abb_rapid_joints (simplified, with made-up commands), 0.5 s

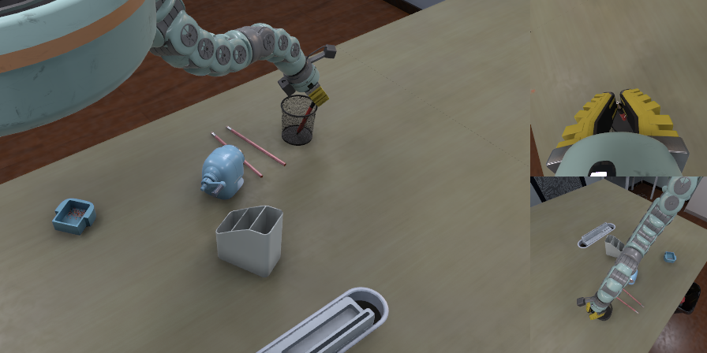R joints -2 7 11 15 3 -17 38, 666 -167 122, 46 -32 -83, -63 -78 -5, 6. Torso joints 845. Camera -416 -617 946, 64 35 -69, 49 -87 1
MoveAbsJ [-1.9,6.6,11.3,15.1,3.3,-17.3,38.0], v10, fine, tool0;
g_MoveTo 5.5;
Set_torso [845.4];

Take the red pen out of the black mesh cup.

MoveAbsJ [2.0,6.4,13.0,20.1,8.0,-23.4,35.0], v150, fine, tool0;
g_MoveTo 0.0;
